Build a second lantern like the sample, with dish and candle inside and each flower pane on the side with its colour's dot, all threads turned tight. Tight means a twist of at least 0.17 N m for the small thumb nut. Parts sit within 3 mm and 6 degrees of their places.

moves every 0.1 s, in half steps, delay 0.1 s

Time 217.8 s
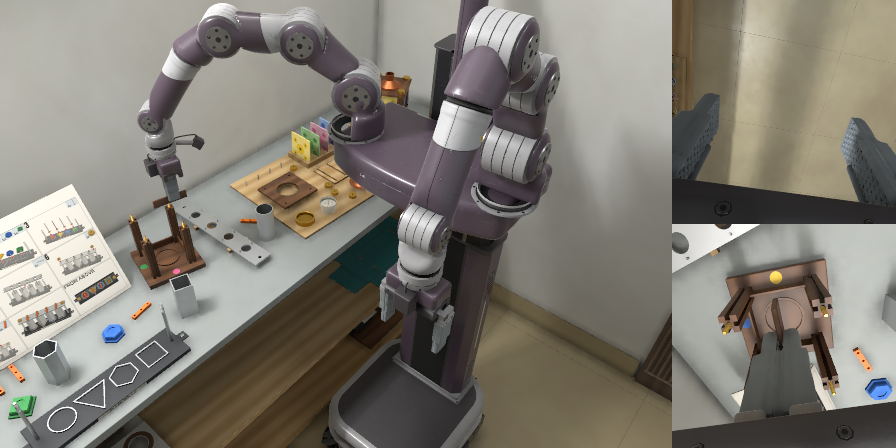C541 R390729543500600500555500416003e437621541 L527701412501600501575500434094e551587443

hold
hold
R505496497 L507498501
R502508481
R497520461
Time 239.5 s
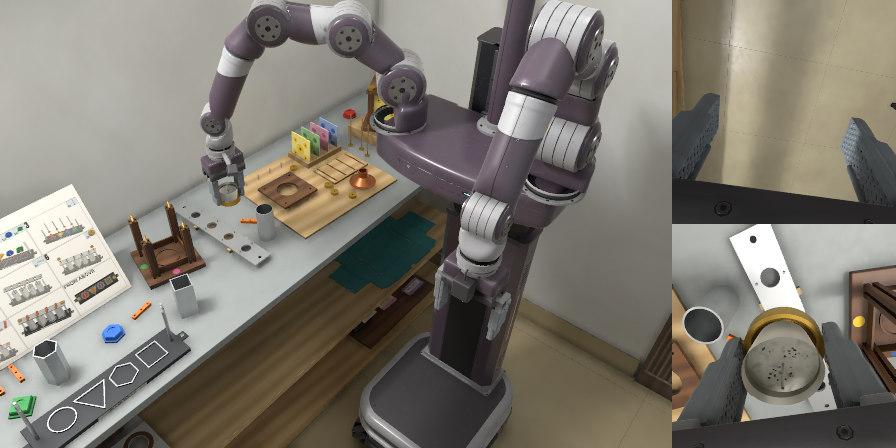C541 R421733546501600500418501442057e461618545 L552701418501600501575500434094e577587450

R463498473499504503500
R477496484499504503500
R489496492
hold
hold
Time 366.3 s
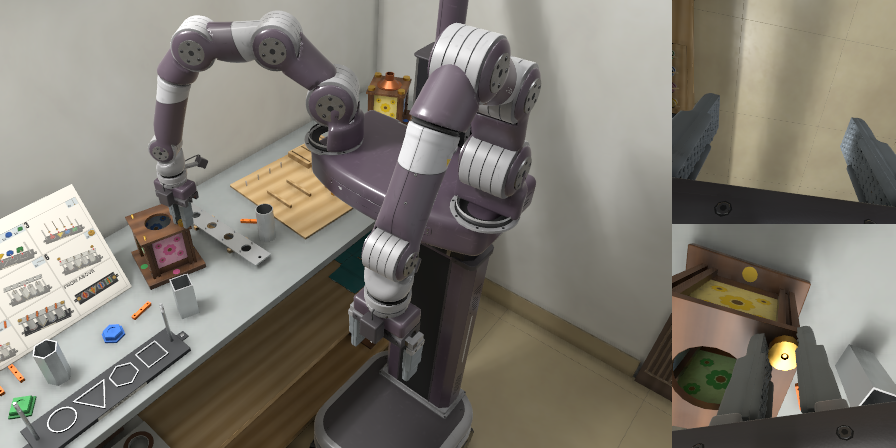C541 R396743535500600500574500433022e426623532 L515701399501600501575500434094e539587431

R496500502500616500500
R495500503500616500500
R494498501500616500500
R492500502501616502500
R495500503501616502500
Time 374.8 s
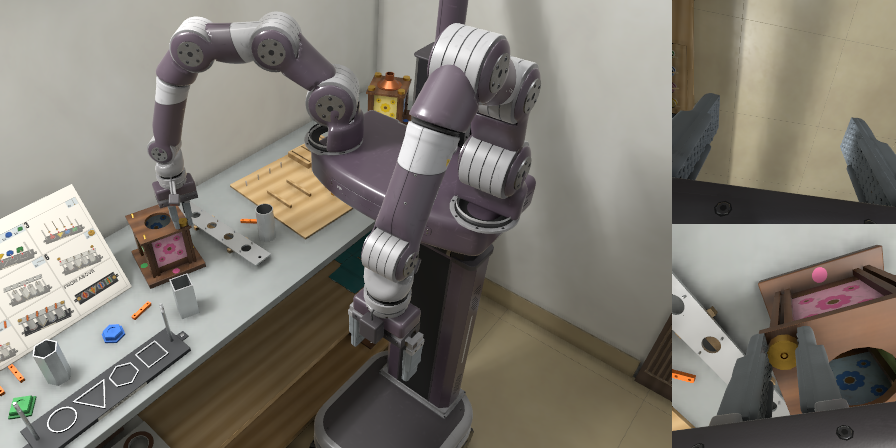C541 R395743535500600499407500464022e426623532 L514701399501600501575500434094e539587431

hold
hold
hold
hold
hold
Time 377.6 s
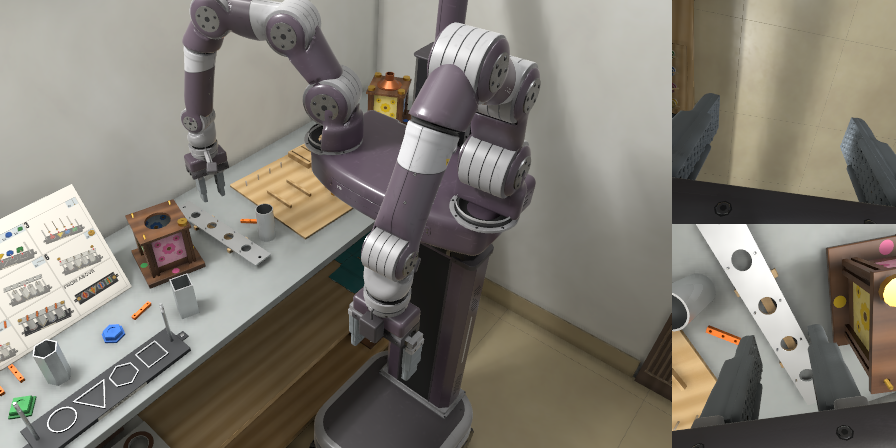C541 R418734556500600499418500443037e438610548 L514701399501600501575500434094e539587431

R589498579502476499500
R589498579502476499500
R590498581502474499500
R588498580502474499500
R588498580499476498500
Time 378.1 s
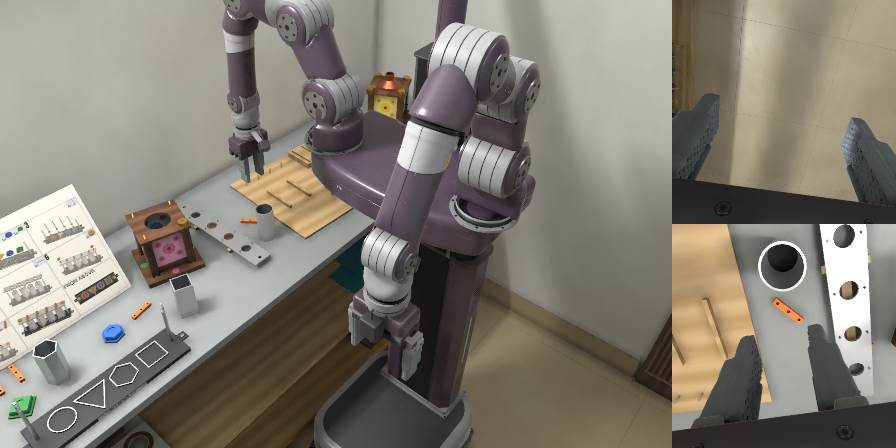C541 R442734577500600500434500425037e453609567 L515701399501600501575500434094e539587431

R588498580499476498500
R588498582502474499500
R585498574502476499500
R575498568502480499500
R559498554504484498500
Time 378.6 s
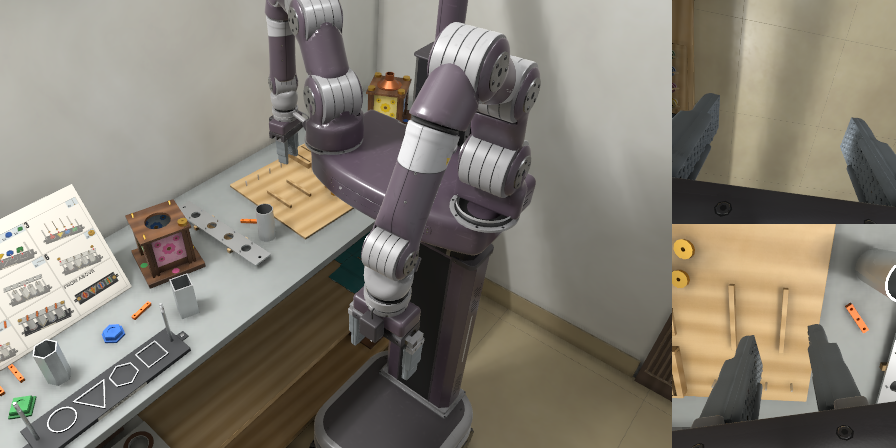C541 R465734598499600499452499412037e472609582 L515701399501600501575500434094e539587431

R541500534504490498500
R522500518501494497500
hold
R503498501
hold
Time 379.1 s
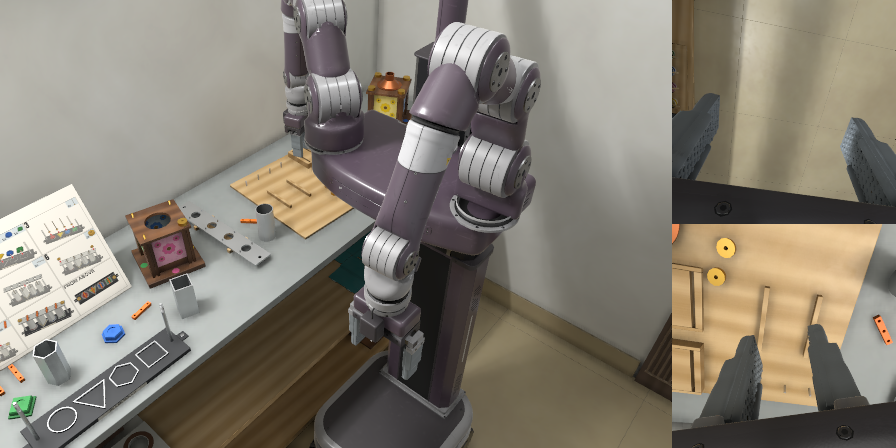C541 R470734603501600500456500410037e476610584 L515701399501600501575500434094e539587431

hold
hold
hold
R498498496
hold
hold
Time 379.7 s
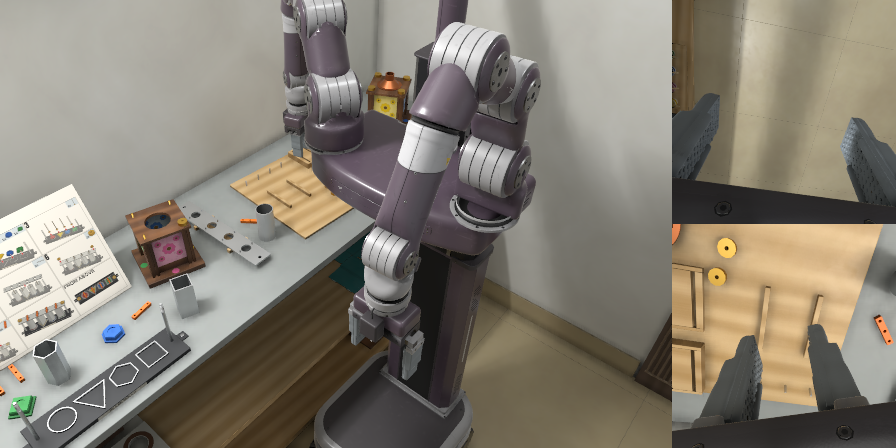C541 R470734603501600500456500410037e475610584 L515701399501600500575500434094e539587431

hold
B498502500
B489508500
B476516500
B466523500
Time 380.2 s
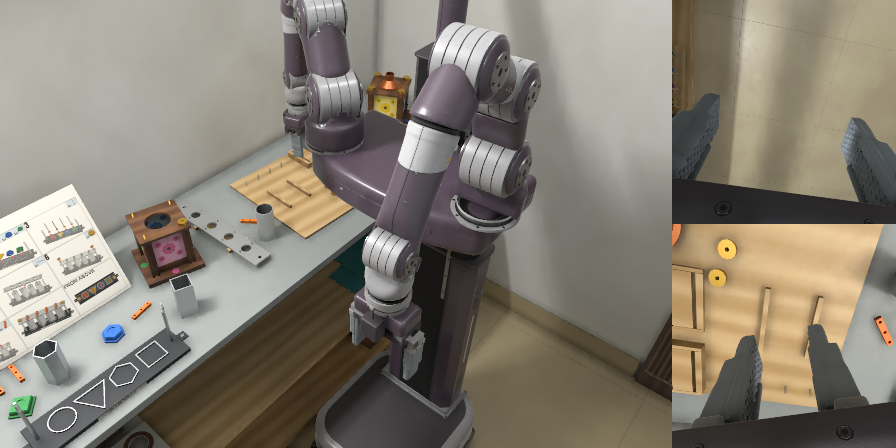C541 R472734603501600500456501410037e482610585 L517701399502600501575499434094e546587432

B461527500
B463526499
B470520499
R489502496 B483511500
hold
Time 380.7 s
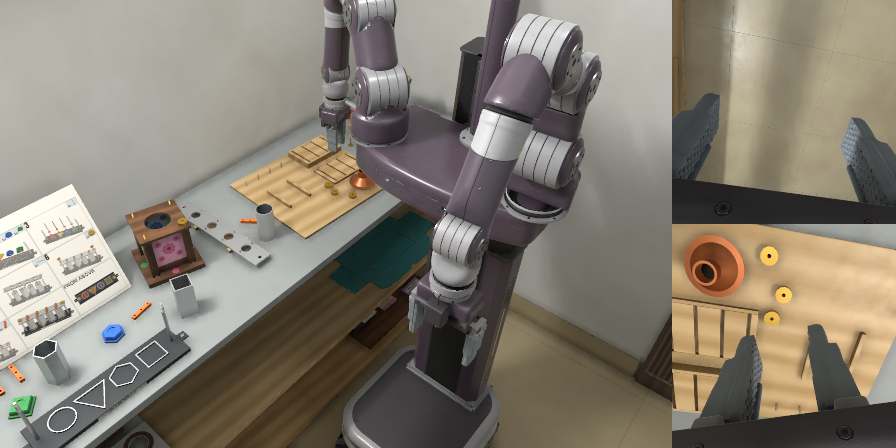C541 R498734610500600500456500410037e501610590 L542701406500600500575500434094e565588437

hold
hold
hold
hold
hold
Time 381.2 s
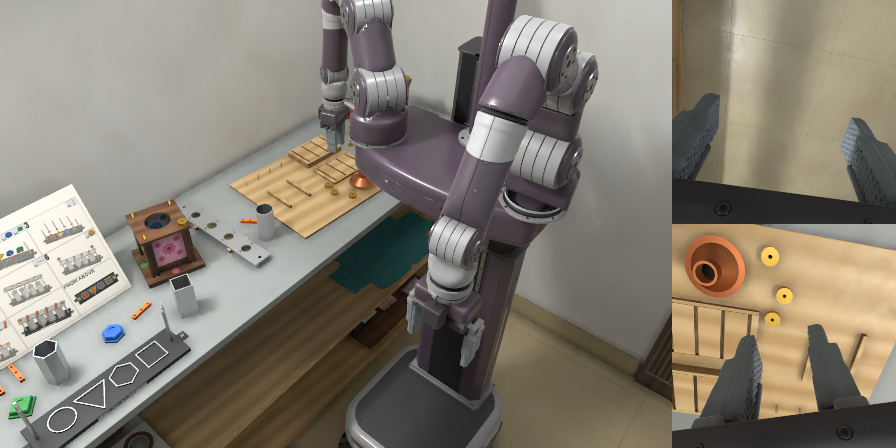C541 R495734609501600500456500410037e501610590 L540701405501600501575499434094e565587437

hold
hold
hold
hold
R502522499500502500500
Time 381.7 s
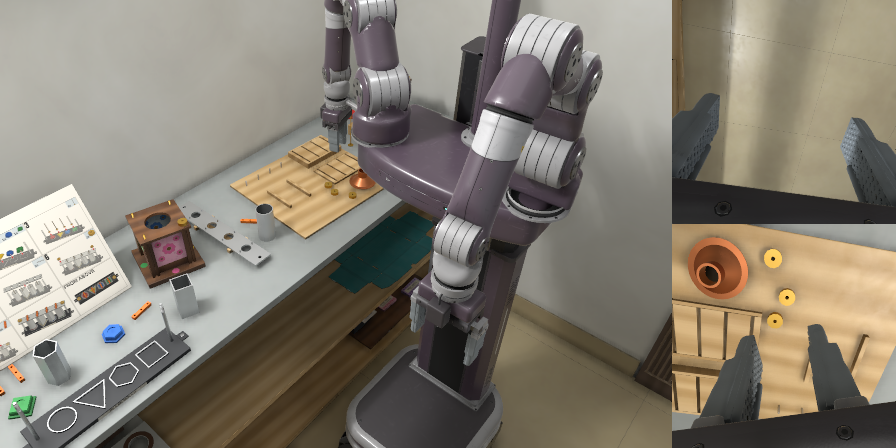C541 R496734610501600500456500410037e501610590 L540701406501600501575500434094e565587437

R504550498500504500500
R503578496500506500500
R501594497501508502500
R498598496501508502500
R501586497503508501500
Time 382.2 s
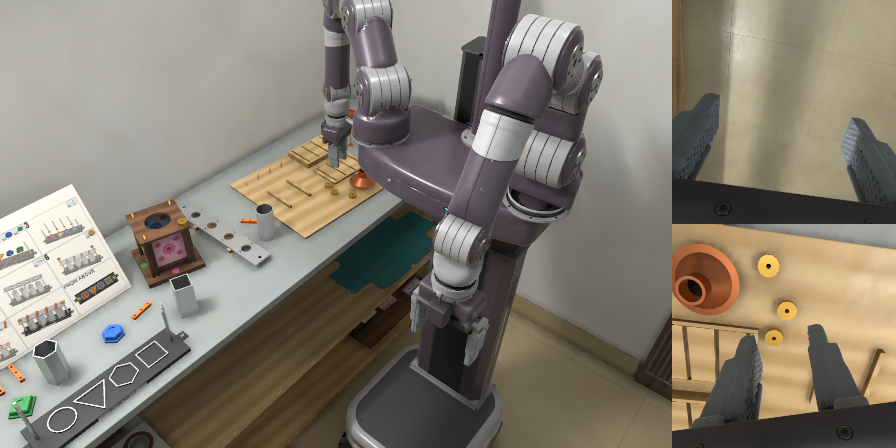C541 R496753609500600499451499413037e499630598 L540701406501600501575500434094e565587437

R501562497
R501538497502502499500e498540496 Le499500498
R503518496
R501504497
hold
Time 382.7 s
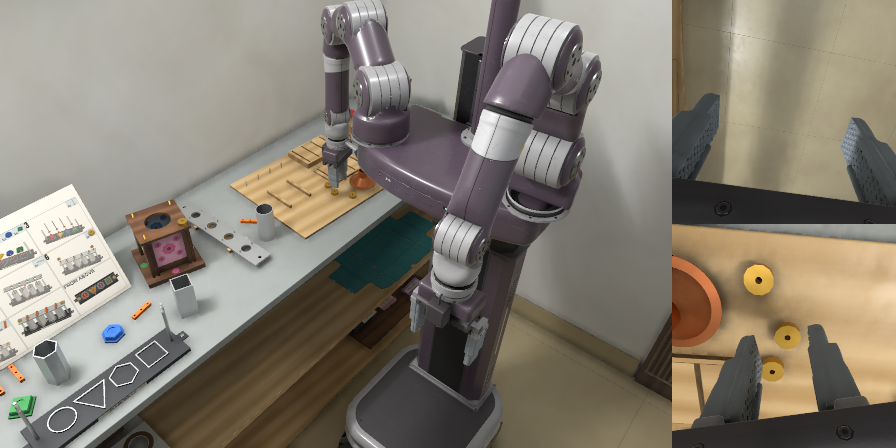C541 R496766609501600500449500414037e499640598 L540701406501600501575500434094e565587437

hold
R493512503
R487528506500502500500e486528513
R489536505
R493536503
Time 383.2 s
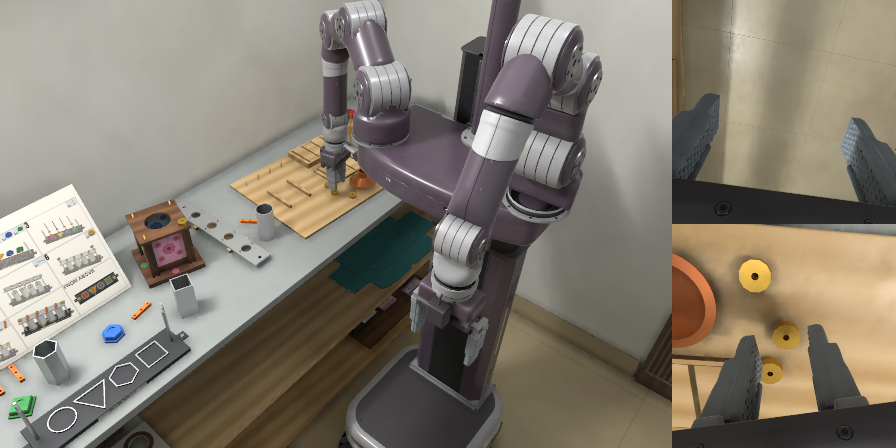C541 R494771610501600499448500415037e497646599 L540701406501600501575500434094e565587437

R496530502
R502522499
R502510499
R501502497
hold
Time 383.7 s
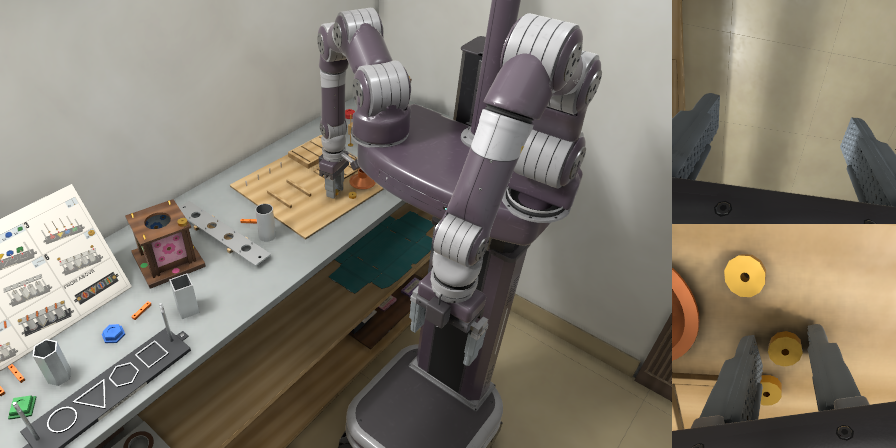C541 R493777611501600500448500415037e496651599 L540701406501600501575500434094e565587437

hold
R502498499501500502463
hold
R501498497500500500500
hold
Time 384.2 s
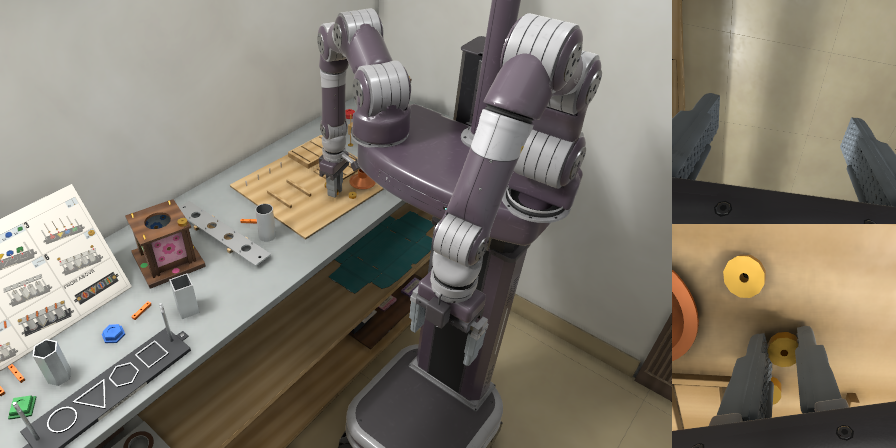C541 R493777611500600500448500415022e496651600 L540701406501600500575500434094e565587437

hold
hold
R502494499
R502480499
R502462499
R501438497
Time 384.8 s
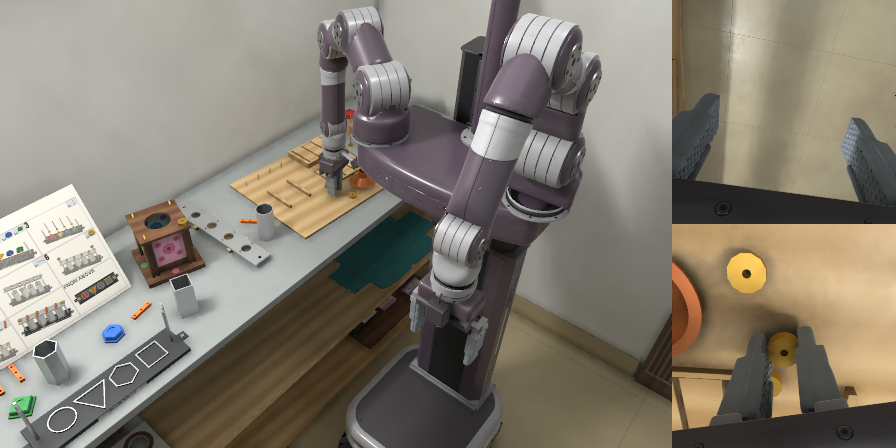C541 R493773611500600500448501415022e496647600 L540701406501600500575500434094e565587437

R501414497
R501400497
R501392497
R501392497
R493396495497494499500
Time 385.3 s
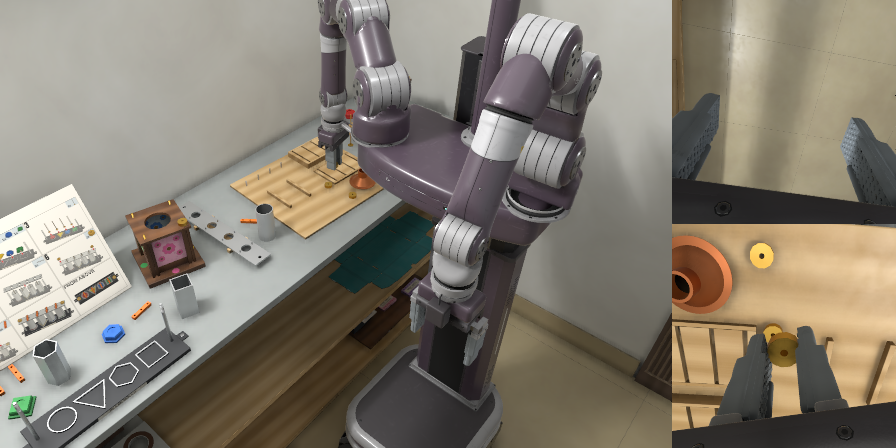C541 R493746611500600501448501415022e498621595 L540701406501600500575500434094e565587437

R464416477497466499500
R433446457497438499500
R410472448500420500500
R401488442498410501500
R397494439498408501500
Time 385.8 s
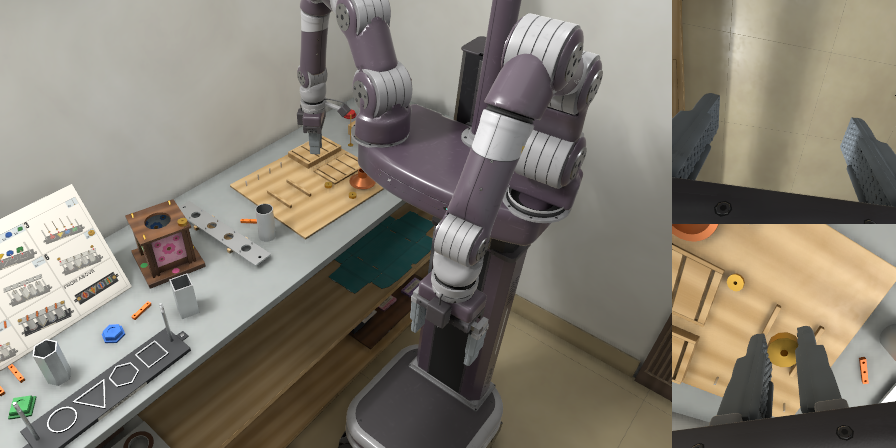C541 R475732600501600501504501400022e486609582 L540701405501600500575500434094e565587437

R397494439498406501500
R400494440496408502500
R399494438497408504500
R399494438499408503500
R399494438498406501500
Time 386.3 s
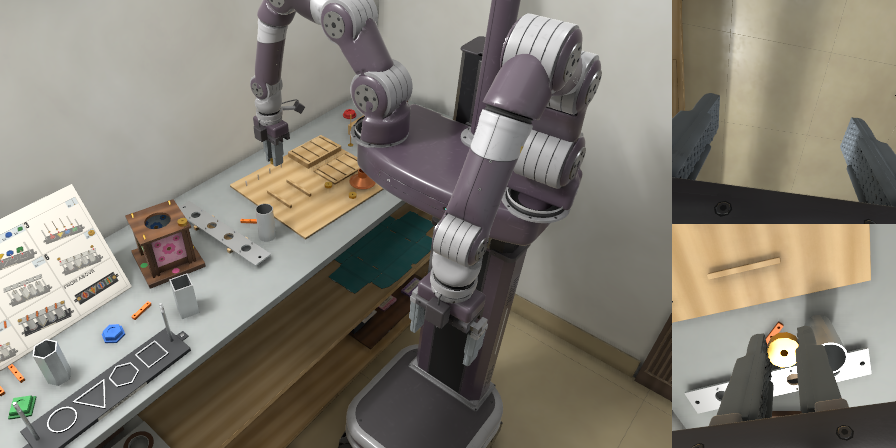C541 R446731584501600501580500440022e468610567 L540701405501600500575500434094e565587437

R399494438496408502500
R397494439497408504500
R397494439499406503500
R397494439498406501500
R397494439498406501500
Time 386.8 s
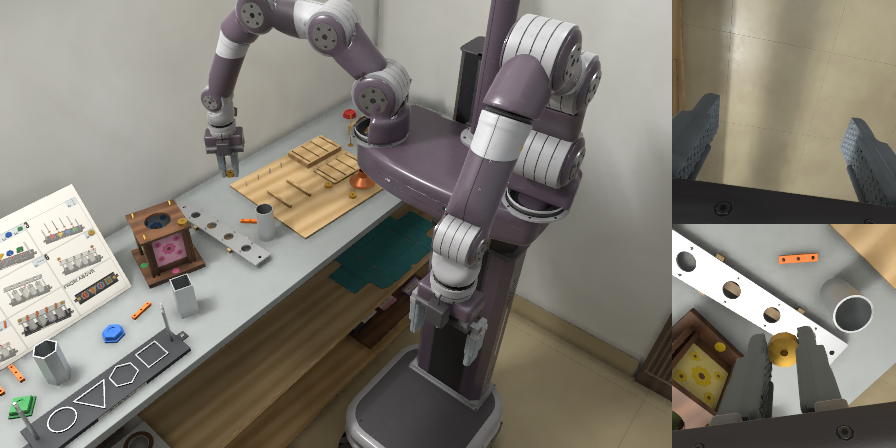C541 R418730567502600501597498523022e455616554 L540701405501600501575500434094e565587437

R400494440497408504500
R406496443497414504500
R416496450499424503500
R437496462499442503500
R462496476499462503500
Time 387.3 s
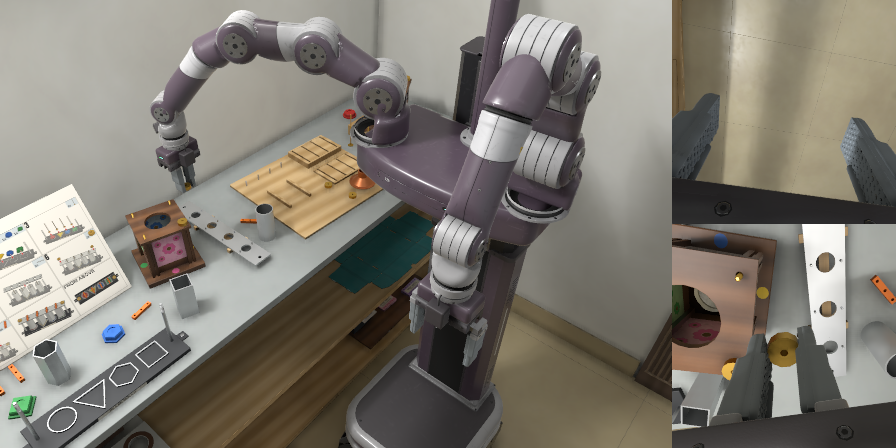C541 R394729554501600501557499582022e446627544 L540701405501600501575500434094e565587437

R483496488498480501500
R496496495
R502498499
hold
hold
hold
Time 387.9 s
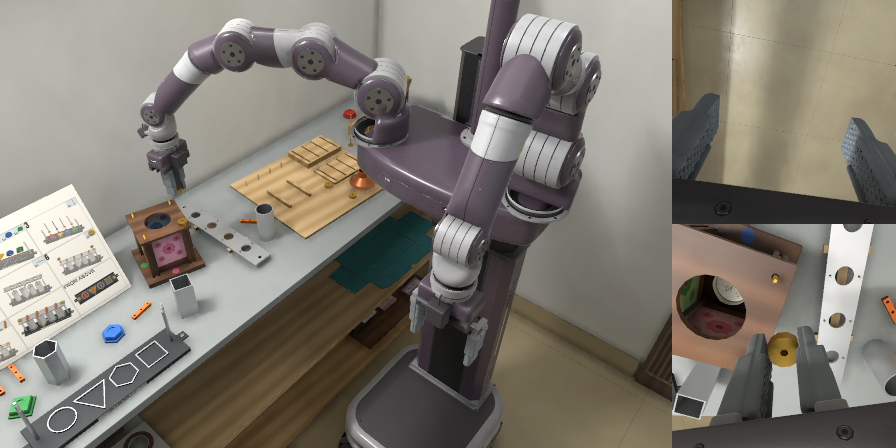C541 R391729552501600500549500587022e445629543 L540701405501600501575500434094e565587437

hold
R504496503
hold
hold
hold
B503498500
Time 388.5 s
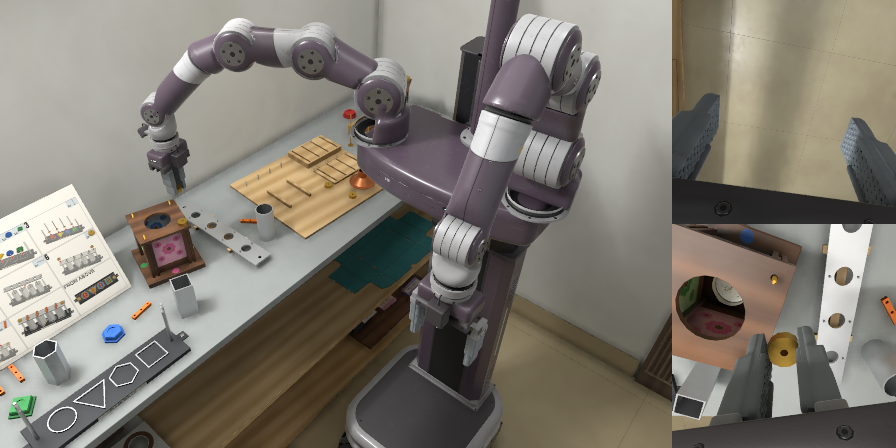C541 R391729552501600500549500587022e445629543 L540701405501600501575500434094e565587437

B514492500
B527484501
B538478501
B544474501
B543475501
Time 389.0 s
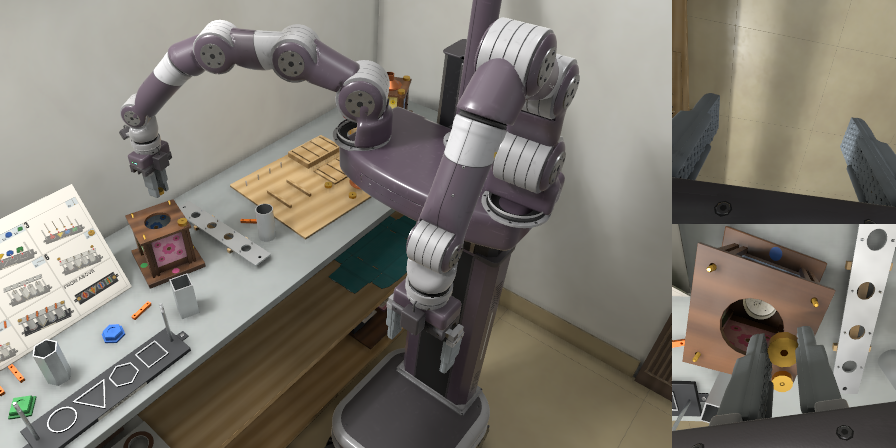C541 R374729546500600500549500587022e427629537 L523701400501600501575500434094e548587431

B535480501
B524486501
B510494501
hold
R512494501
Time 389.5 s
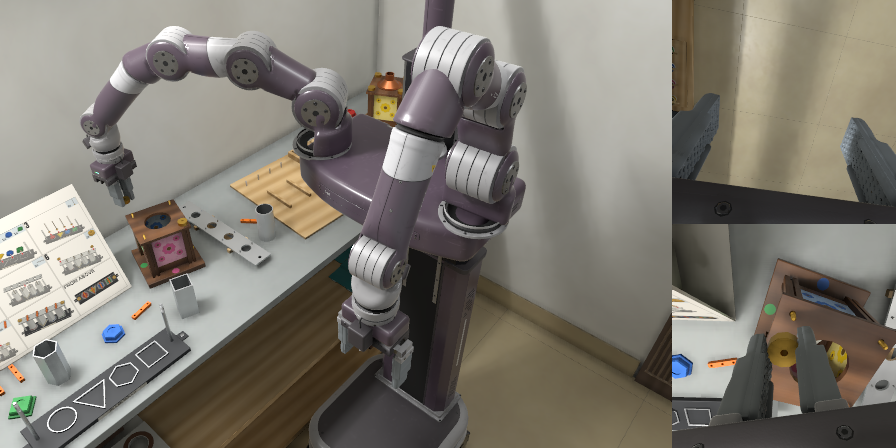C541 R362729542501600500549500587022e416627533 L512701396501600501575500434094e537587428

hold
hold
hold
hold
hold
